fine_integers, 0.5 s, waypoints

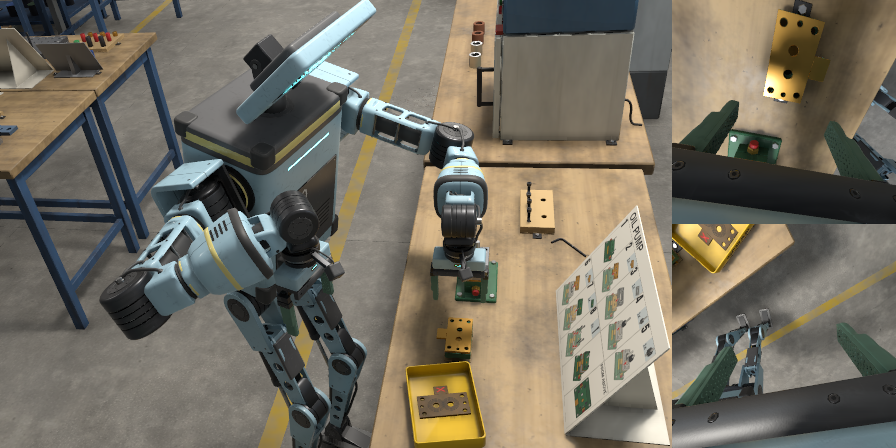R 340 -360 321, 0 0 -100, 0 -100 0, 110. L 481 -7 110, -1 0 -100, -94 -33 1, 95. Base. Camera 956 -1090 1196, -48 65 -59, 85 52 -11
33982,-35988,32105,31413,-11,-72,11000,48070,-663,10961,25546,-18188,-35,9478,0,0,0

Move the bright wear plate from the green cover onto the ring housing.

33990,-35977,32058,31425,-11,-84,11000,48740,-5613,6961,25545,-18191,63,9478,0,-6,0
